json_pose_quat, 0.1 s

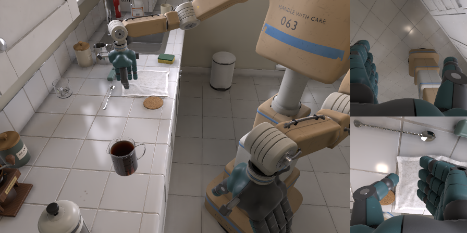R 488 -620 83, -3 -3 -100, -57 -82 4, 44, tips 0 -36 180, 43 33 183, 14 33 183, -14 33 183, -43 33 183. L 653 242 181, 0 0 -100, 0 -100 0, 156, tips 0 97 180, 43 -93 183, 14 -93 183, -14 -93 183, -43 -93 183. Camera 999 372 817, -48 -57 -67, -76 65 0
{"right": {"position": [0.488, -0.620, 0.083], "rotation": [0.018, 0.954, -0.298, -0.013], "gripper": 0.044, "thumb": [0.000, -0.036, 0.180], "index": [0.043, 0.033, 0.183], "middle": [0.014, 0.033, 0.183], "ring": [-0.014, 0.033, 0.183], "little": [-0.043, 0.033, 0.183]}, "left": {"position": [0.653, 0.242, 0.181], "rotation": [0.001, -1.000, 0.000, 0.001], "gripper": 0.156, "thumb": [0.000, 0.097, 0.180], "index": [0.043, -0.093, 0.183], "middle": [0.014, -0.093, 0.183], "ring": [-0.014, -0.093, 0.183], "little": [-0.043, -0.093, 0.183]}}

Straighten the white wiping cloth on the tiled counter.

{"right": {"position": [0.495, -0.609, 0.083], "rotation": [0.014, 0.945, -0.327, -0.013], "gripper": 0.045, "thumb": [0.000, -0.037, 0.181], "middle": [0.014, 0.034, 0.183], "ring": [-0.014, 0.034, 0.183]}}
